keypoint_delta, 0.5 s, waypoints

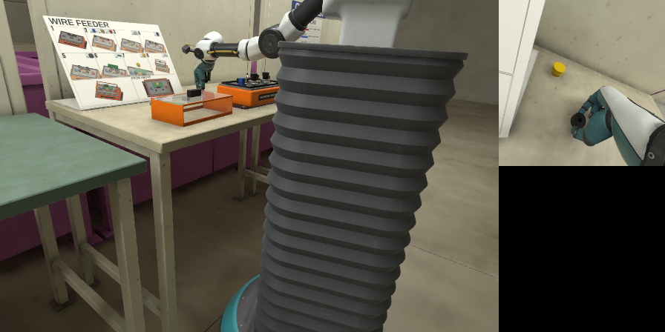R -204 222 1382, 0 100 0, -46 0 89, 15, tips 15 24 124, 15 65 125, 6 43 72, -10 40 63, -21 39 57. Base. Camera 1089, 2 38 92, 100 -6 0

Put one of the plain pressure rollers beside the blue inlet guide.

R504469501493501514507501489t500508498i501492498m500500494r500501494l500500495 B500500500
